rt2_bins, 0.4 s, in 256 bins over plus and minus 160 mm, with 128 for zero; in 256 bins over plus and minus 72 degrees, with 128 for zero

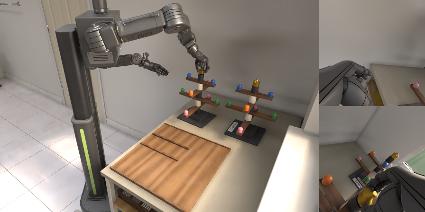R 564 12 305, 0 1 -100, 89 -45 0, 22, tips 12 23 104, 21 58 106, 5 56 105, -8 34 48, -18 35 43. L 371 260 200, 61 -61 -51, -63 -76 16, 81, tips 13 10 103, 18 -89 104, 3 -90 105, -11 -90 102, -24 -88 86. Base. Camera 257 -1151 742, 5 87 -49, 100 -6 -1

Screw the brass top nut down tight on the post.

0 127 128 128 127 128 128 232 128 128 128 127 128 128 128 128 128 128 129 127 128 128 128 128 128 128 128 128 128 0 128 128 128 128 128 128 128 128 128 128 128 128 128 128 128 128 128 128
